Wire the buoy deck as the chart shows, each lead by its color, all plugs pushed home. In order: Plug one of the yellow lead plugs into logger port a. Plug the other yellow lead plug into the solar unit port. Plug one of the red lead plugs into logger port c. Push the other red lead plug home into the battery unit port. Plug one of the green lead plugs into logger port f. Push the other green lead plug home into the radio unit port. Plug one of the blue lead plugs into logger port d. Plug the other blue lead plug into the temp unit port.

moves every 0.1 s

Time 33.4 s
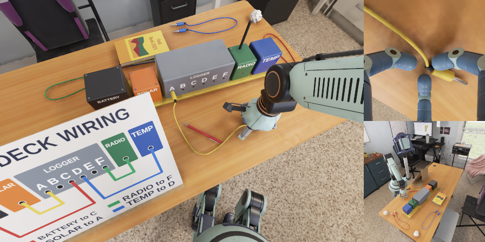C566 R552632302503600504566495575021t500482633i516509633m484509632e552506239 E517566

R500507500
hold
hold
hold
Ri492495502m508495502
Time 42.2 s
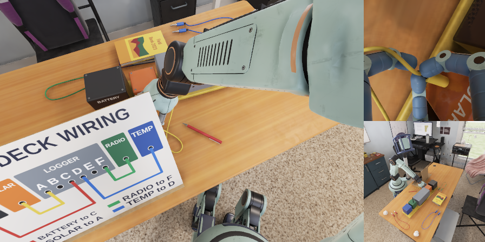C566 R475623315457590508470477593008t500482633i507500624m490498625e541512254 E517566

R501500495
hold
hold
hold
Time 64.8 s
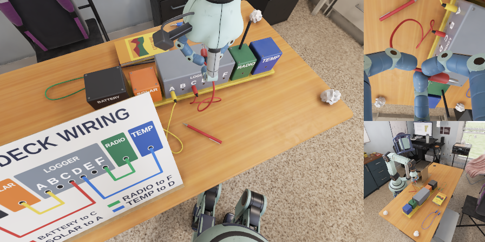C566 R508575315499600505491495599008t500482632i508501627m491500629e551505236 E517566

R453534504500495500500
R453534501501494500500
R453534498500493500500
R454532492500492500500
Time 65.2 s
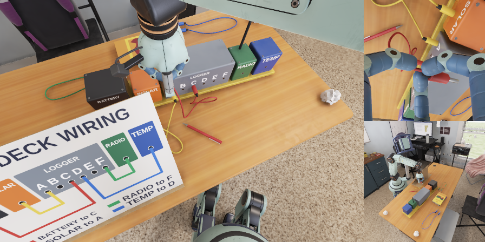C566 R488589315500600505481496598008t500482633i507501627m491500629e542509246 E517566

R462526490500493501500
R479514493500496501500
hold
hold
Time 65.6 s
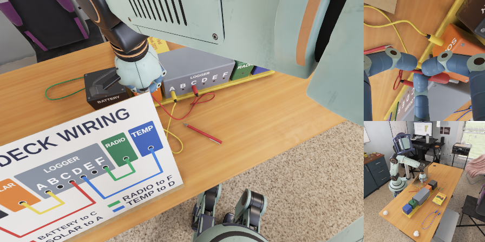C566 R477596312500600505474495596007t500482633i507501627m491500629e537510250 E517566

hold
hold
R500501500
Re499497500
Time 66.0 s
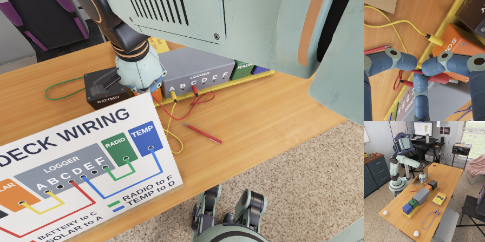C566 R477596312500600505474495596007t500482633i507501627m490500629e537510250 E517566

R500501501e498494500
Re498492500
Re497491500
Re496488500
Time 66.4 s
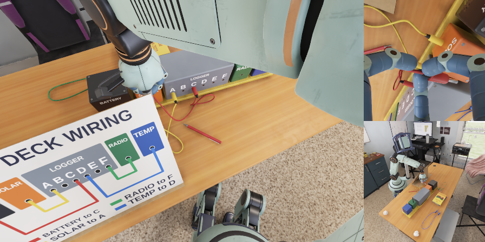C566 R478600314499600505474495597008t500482633i507502627m490500629e536511251 E517566

Re495486501
R500501500e494484501
Re493483502
Re492482502
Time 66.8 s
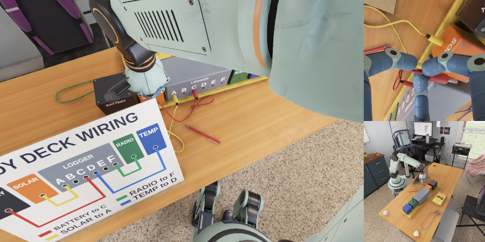C566 R479608316499600504474496597008t500482633i507502627m490500629e534512254 E517566

Re492482503
Re492482503
R500500500501500500500e492482503
Re492483504
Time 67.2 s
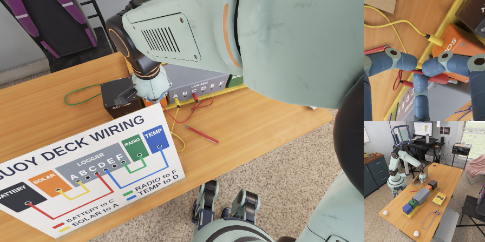C566 R480618319500600505474495596008t500482633i507502627m490500629e531515259 E517566

Re492484505
Re492484505
R500500500e492485506
Re493487505
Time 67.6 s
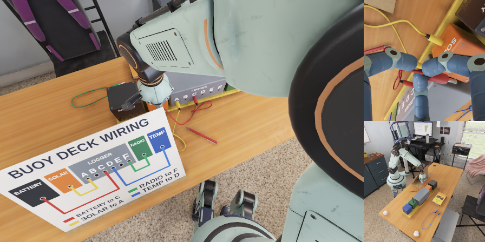C566 R480628322500600505474495596008t500482633i507502627m490500629e529517263 E517566

Re495489505
Re496491504
Re497493503
R500499500e497495503
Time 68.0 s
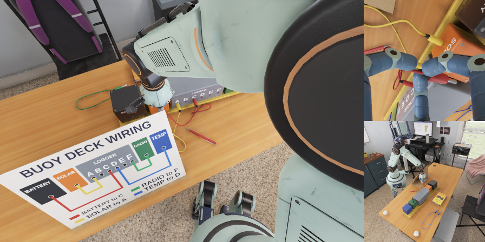C566 R481633322500600505474495596008t500482633i507502627m490500629e527519266 E517566

Re498496502
hold
R500500500
hold
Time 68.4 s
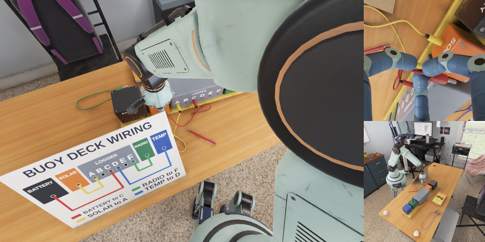C566 R481635323499600505474495596008t500482633i507502627m490500629e526520267 E517566

hold
R488502495500498499500
R475504489500496498500
R467506484501495498500
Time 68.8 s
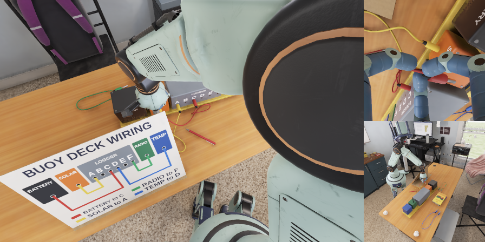C566 R475636320501600505471495596008t500482633i507502627m490500629e523521267 E517566

R466507482501494498500
R472508480501492499500
R479507482501492499500
R489504489500495500500
